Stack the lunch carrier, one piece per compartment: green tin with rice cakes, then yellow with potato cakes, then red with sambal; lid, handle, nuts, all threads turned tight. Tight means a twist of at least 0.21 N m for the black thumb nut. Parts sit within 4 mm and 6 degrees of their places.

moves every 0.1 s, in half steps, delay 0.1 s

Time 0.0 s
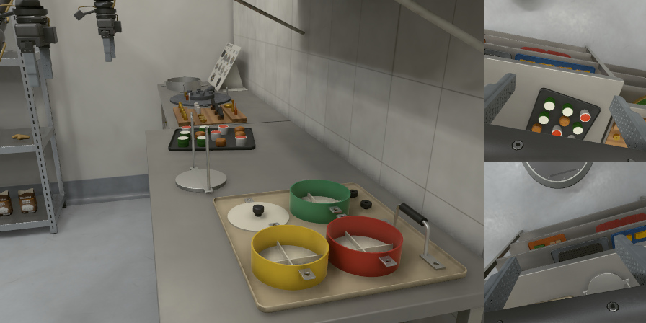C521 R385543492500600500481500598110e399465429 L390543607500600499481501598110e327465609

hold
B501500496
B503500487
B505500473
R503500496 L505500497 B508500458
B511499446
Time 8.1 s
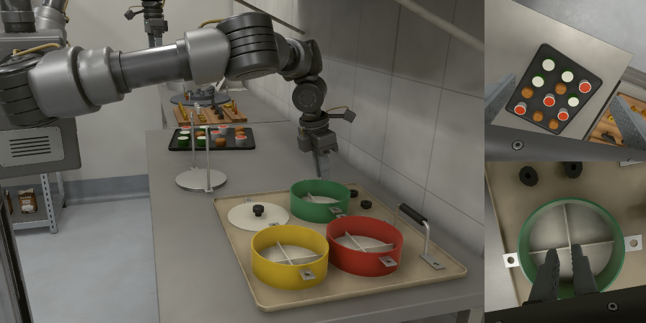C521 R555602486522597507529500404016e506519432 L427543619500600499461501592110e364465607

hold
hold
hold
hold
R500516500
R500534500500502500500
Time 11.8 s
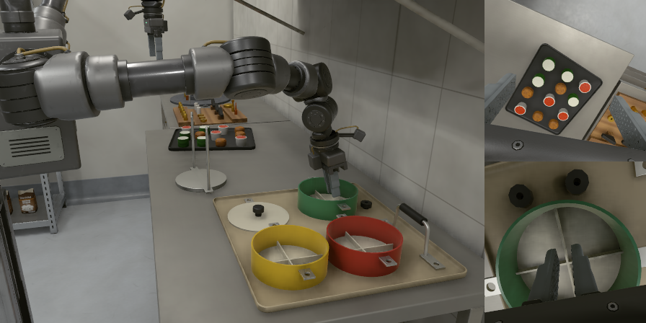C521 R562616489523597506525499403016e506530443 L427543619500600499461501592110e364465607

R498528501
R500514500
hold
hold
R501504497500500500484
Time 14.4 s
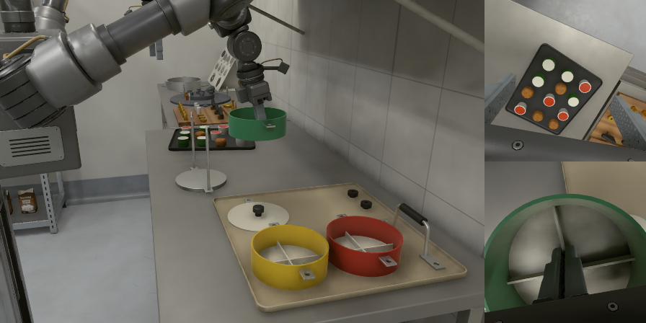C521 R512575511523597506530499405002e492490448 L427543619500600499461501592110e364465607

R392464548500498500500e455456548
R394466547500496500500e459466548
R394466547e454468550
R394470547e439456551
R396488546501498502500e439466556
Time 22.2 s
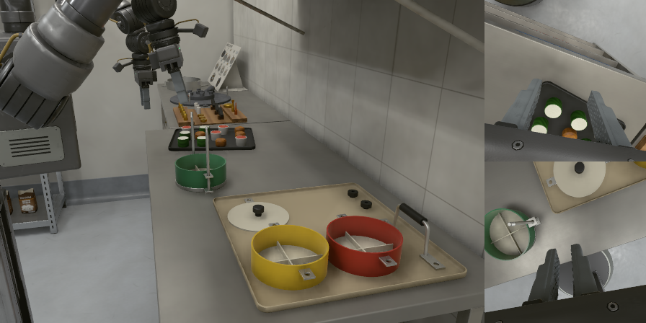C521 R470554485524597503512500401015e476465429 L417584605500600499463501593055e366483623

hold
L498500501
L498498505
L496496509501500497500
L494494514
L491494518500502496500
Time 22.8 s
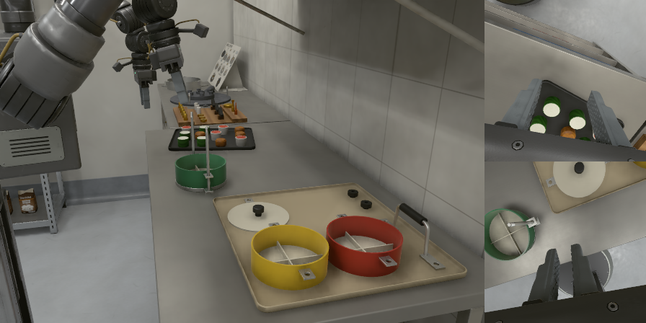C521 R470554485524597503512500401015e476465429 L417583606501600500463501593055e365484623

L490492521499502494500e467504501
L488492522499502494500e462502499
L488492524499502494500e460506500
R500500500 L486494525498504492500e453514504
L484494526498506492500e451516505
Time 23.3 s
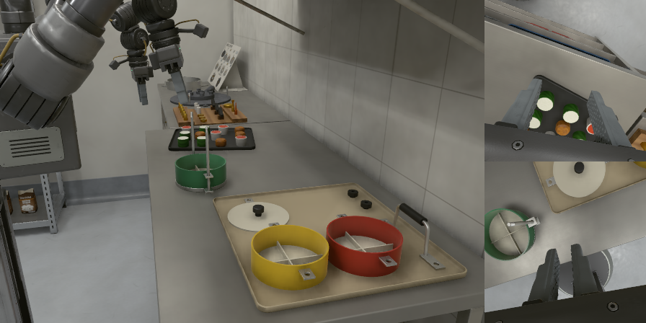C521 R470554485524597503512500401015e476465429 L414582612506600499465504594055e355485624

L482494527497506490500e446520505
L482496527497506490500e444524504
L481500525496508488500e444530504
L484504522496510488500e445536506
L487506518495512487500e447542506
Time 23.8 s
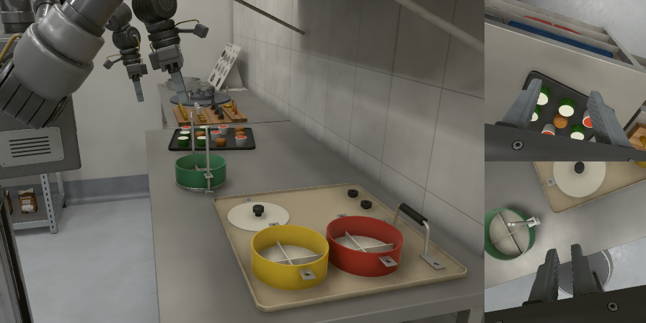C521 R470554486524597503512500401015e476465429 L410581618516599495472510596055e341491625

L488512515495516487500
L493514513495518485500
L499518507495520485500
L505520502494522483500e467564510
L512524496495526482500e473574514
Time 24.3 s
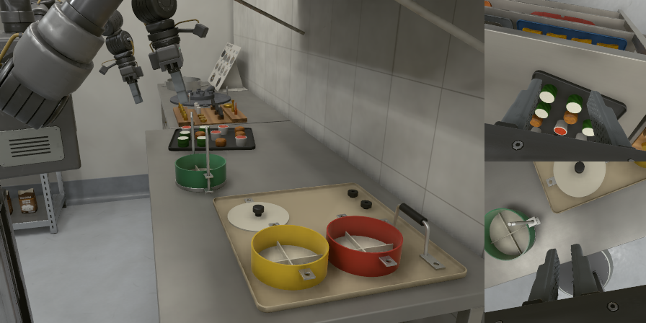C521 R470554486524597503512500401015e476465429 L408584622527595487489517598055e329504627

L518526491496528479500e482580513
L524526486496532479500e489574514
L535524480496536479500e506574517
L541522475498538479500e517570516
L548520471500540478500e527568518
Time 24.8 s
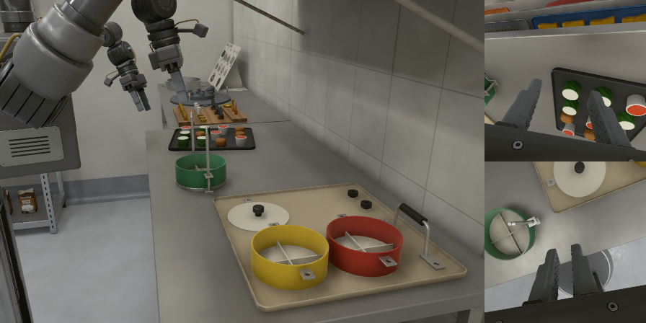C521 R469554486524597503512500401015e476465429 L414591618539588473520520596055e325523630

L554516466503544479500
L559510461506548477500
Re500500500 L562506459508548476500e556544519
L565500460511550477500e562532516
L566494458512552476500e572522518
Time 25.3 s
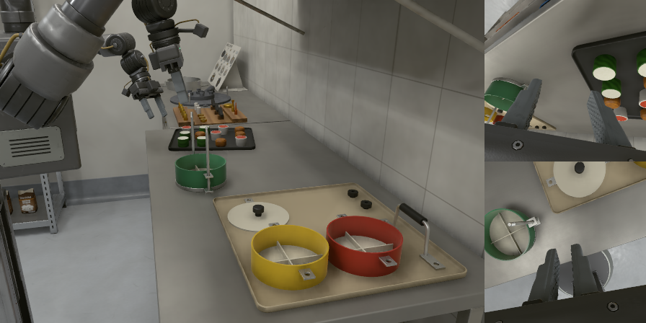C521 R470554486524597503512500401015e476465429 L429594609542581460560508580055e336538635

L564490459515552477500e575510516
L564486459518554478500e580498511
L562480462522554478500e581486509
L556476465525554478500e581476509
L552472469526552480500e577466501
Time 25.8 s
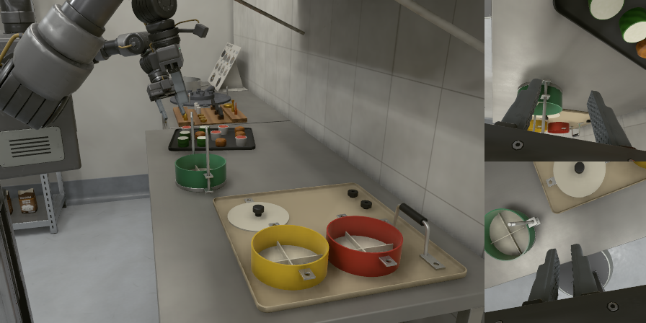C521 R470554486524597503512500401015e475465429 L445591599537580453589483542055e356540638

L548468476529552483500e578454499
L543466483532550484500e571442493
L539464489532548484500e562436489
L536460495533546486500e557430485
L532460502534542487500e551428481
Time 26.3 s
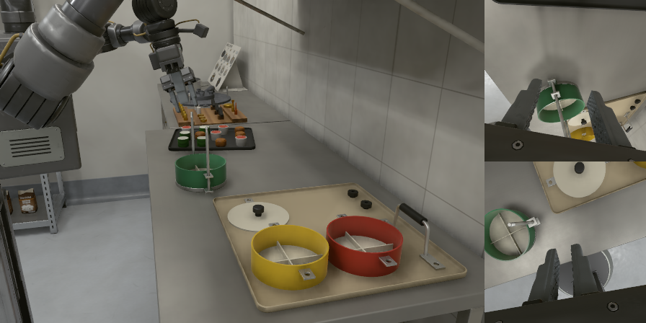C521 R470554486524597503512500401015e475465429 L457582594530587460593464493055e374528637

L527458509535540489500e542422477
L523456515536536491500e534422474
L519452520535534494500e529422472
L514450522533530494500e521428471
L511448526533528494500e513426469
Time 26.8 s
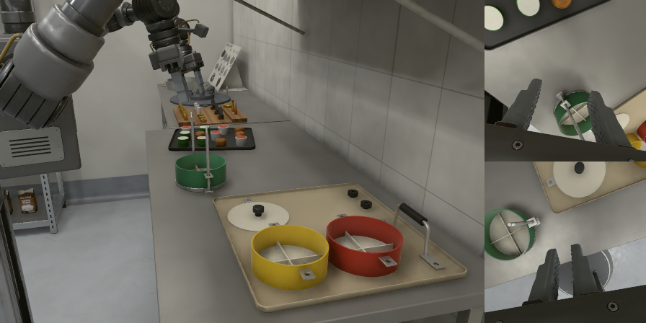C521 R470554485524597503512500401015e475465429 L463571598527594479581466452055e384508632

L508448529532526497500e508428467
L505448531532522497500e505432466
L502448530530520498500e501436466
L499450530529516499500e496440466
L498450528525514501500e494446467
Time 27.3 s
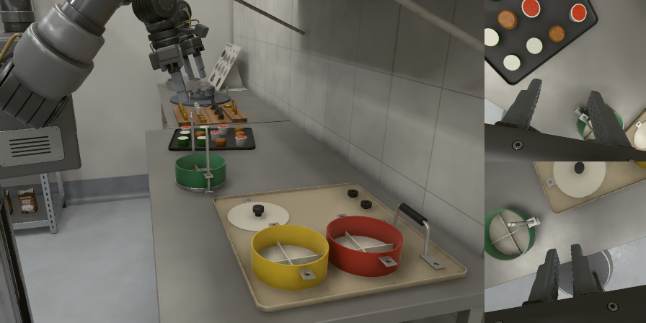C521 R470554485524597503512500401015e476465429 L464558605527596500567481428055e386491624

L496454527522512500500e492454471
L495458525521510501500e491460473
L496462522518508500500e492464475
L497466520516508501500e492470479
L495474516512506501500e494476483
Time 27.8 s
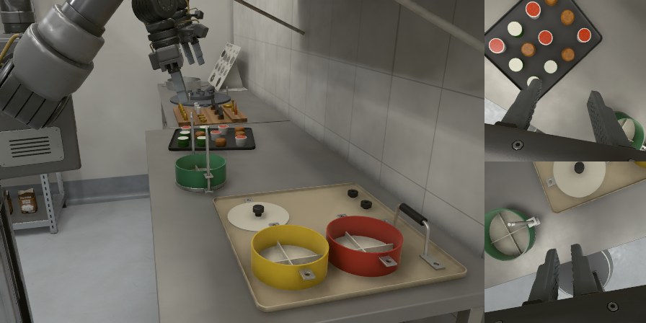C521 R470554486524597503512500401015e476465429 L463546612528595516559496419055e384477615

L495480512509504500500e494482488
L497486508506502499500e495488491
L497492504
hold
L500498500501500502500
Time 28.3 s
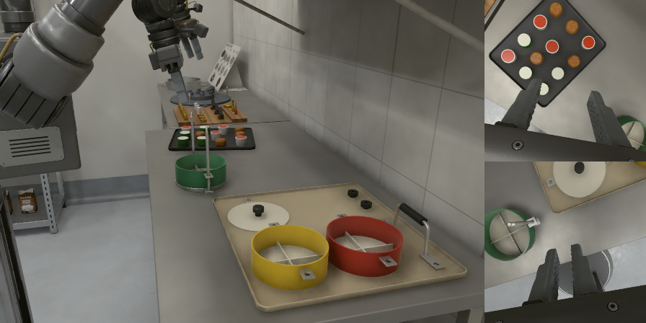C521 R470554485524597503512500401015e476465429 L462543614528594520558500418055e382475613

hold
hold
L500498500
L500488500498504501500
L500486500497512504500
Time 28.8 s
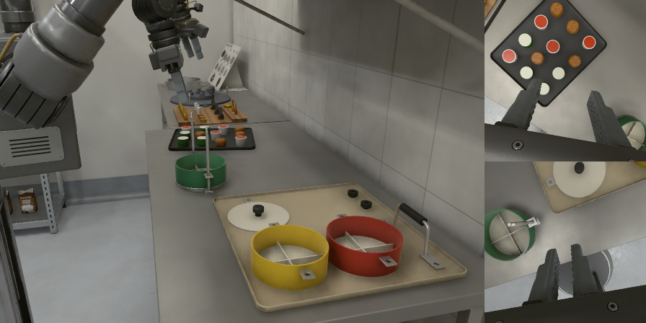C521 R470554485524597503512500401015e476465429 L463542614528594520557500418055e383474613

L502528499494526510500
L504582500491538518500
L505614502490544521500
L506618504492546520500e546560528
L504618503493548521500e552562523
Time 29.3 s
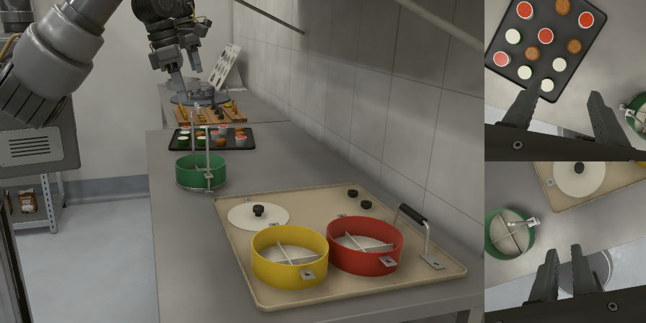C521 R470554486524597503512500401015e476465429 L463557614519598507532500405055e387480616

L504614503496546522500e560564517
L503614501497546521500e565566510
L504614503500546522500e568564501
L504614507502546521500e570570496
L504614507505546522500
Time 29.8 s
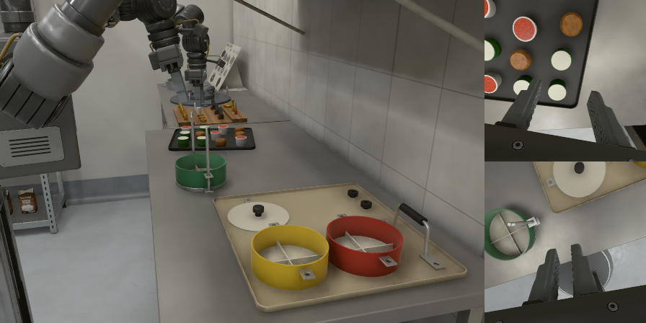C521 R470554485524597503512500401015e476465429 L464587615500600500491500400055e403497620

L501608506505544520500
L503594505506540517500e560562481
L503574505505530513500e546558485
L502548504505520509500
L500524504
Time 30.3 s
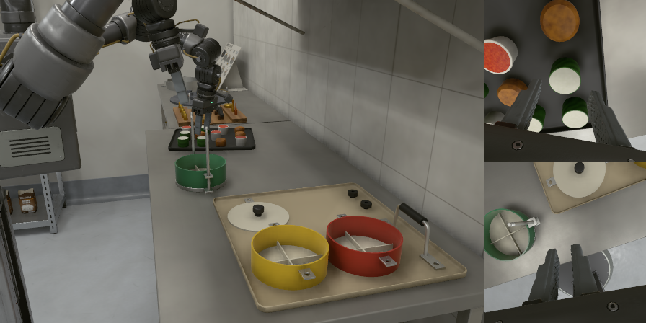C521 R470554486524597503512500401015e475465429 L465612617485599507457499410055e421515615

L500508500501504502500
hold
hold
hold
L500512500
L499524498501500497500
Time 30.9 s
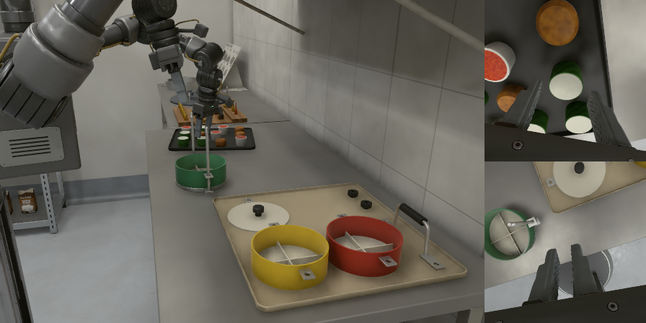C521 R470554485524597503512500401015e476465429 L465613617484598507456499410055e422515614

L499528498
L500524500
L500514500
hold
hold
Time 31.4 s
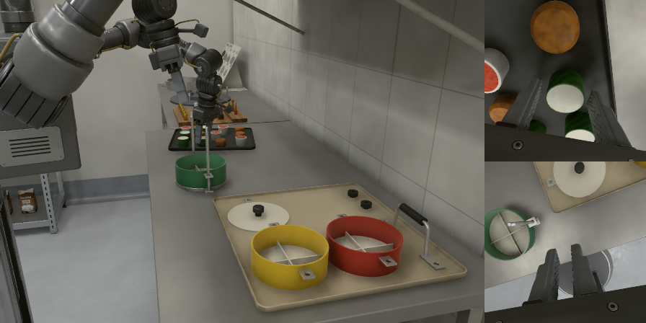C521 R470554486524597503512500401015e476465429 L465619617485599508456500410055e422519615

L500500500500500500480
hold
hold
hold
hold
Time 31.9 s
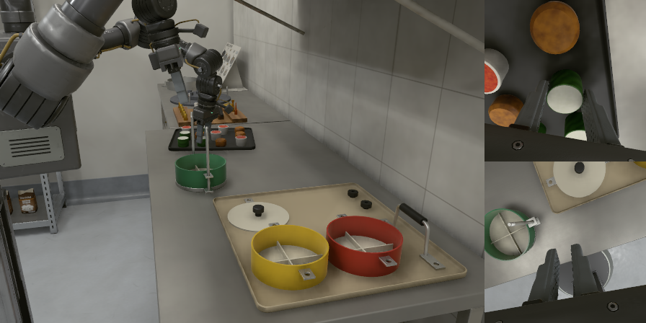C521 R470554485524597503512500401015e476465429 L465619617485599508456500410038e422519615

hold
hold
L501480497
L504460489
L515452459
L526458427
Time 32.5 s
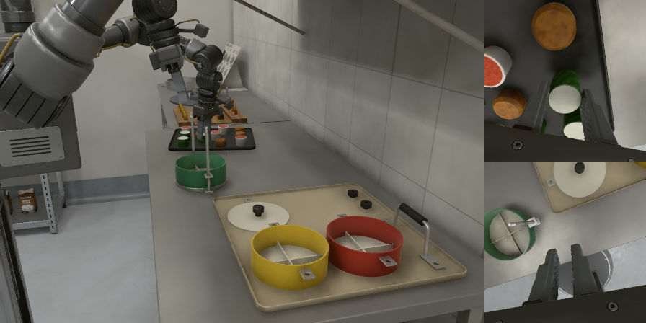C521 R470554486524597503512500401015e476465429 L466614616485599507456500410035e422517615

L534464407501502502500
L537470401
L537474401500502500500
L534474402500502500500
L529472402498502501500e540480442
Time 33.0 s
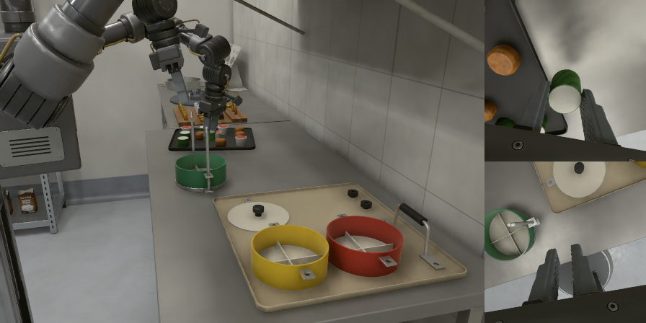C521 R470554485524597503512500401015e476465429 L475605589485599508454501411035e433511602

L524472401498502501500e536468435
L515470396500502500500e528462436
L503470395500504500500e522466442
L490470395e517476453
L478470399e511468454
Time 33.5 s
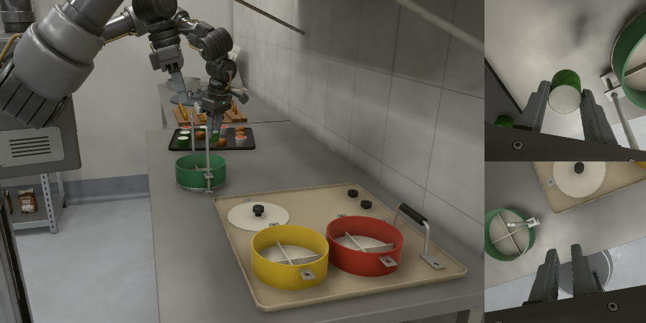C521 R470554485524597503512500401015e476465429 L478598566485598509452500412035e439504589

L466472405500502500500e505462457
L456472408e502466463
L449476416e501478475
L449480430498502501500e500484482
L458486452e498486487
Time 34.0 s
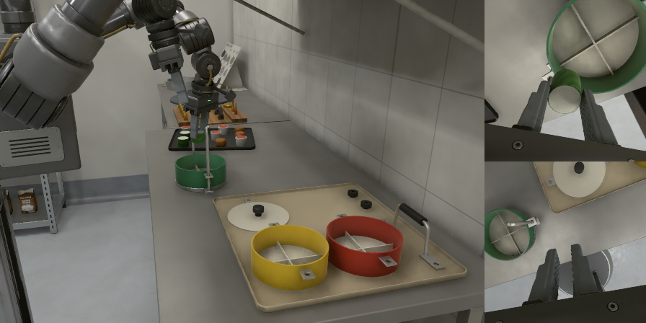C521 R470554485524597503512500401015e476465429 L468592542485598509451501413035e441497579

L471490470
L484496486
L495498494
hold
hold
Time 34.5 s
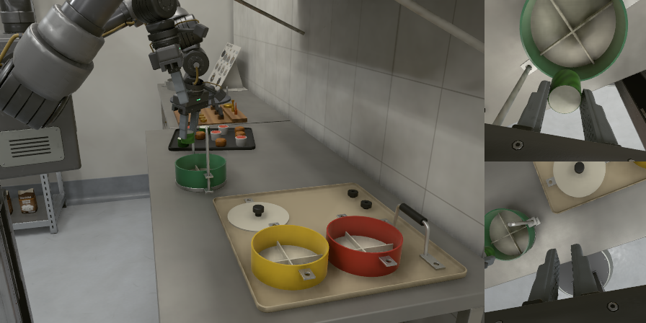C521 R470554485524597503512500401015e476465429 L463590536485598509451500413035e441495577

hold
L500524500
L501552497
L501584497
L502596499
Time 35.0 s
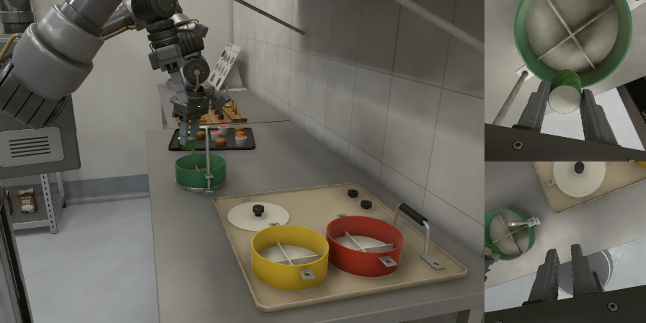C521 R469554485524597503512500401015e475465429 L463597536485598508451500413035e443498577

L500586500
L498566501
L497542499
L497528499502500499513
L500514500
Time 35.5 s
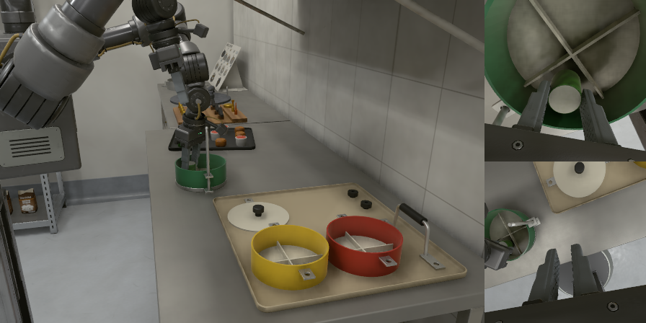C521 R470554486524597503512500401015e475465429 L463615536485598508451500413035e448513576

hold
hold
L500500500
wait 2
L500476500
L500448500
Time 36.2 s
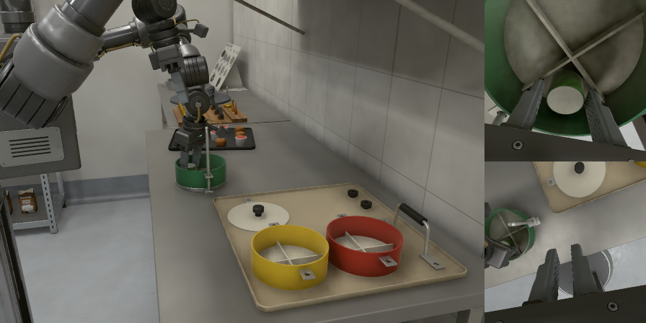C521 R470554485524597503512500401015e476465429 L463616536485598509451500413048e449514575

L501416502e477432507
L501398506e468420507
L512394523499498498500e460422518
L523410545496496497506e457438531
L539444572496496496500
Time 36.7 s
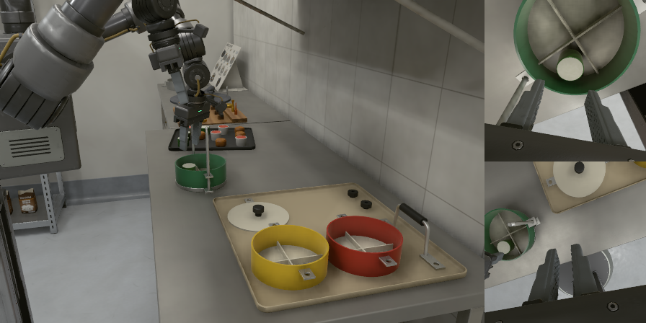C521 R470554485524597503512500401015e476465429 L464596538486599509451501413048e442499578

L549482592496496493500
L551510602496494493500
L551520604496494493500
L540524605496494493500
L527526607497494490500
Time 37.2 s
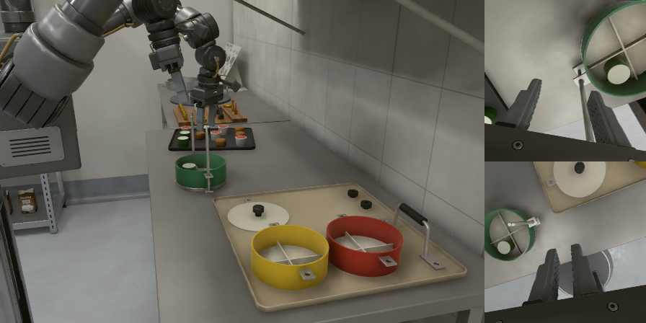C521 R470554486524597503512500401015e476465429 L475590560490599504455499411054e435496590

L513528610497494490500
L504528614497494490500
L498528611495494491500
L493526611497494490500e453536566
L486526610497494490500
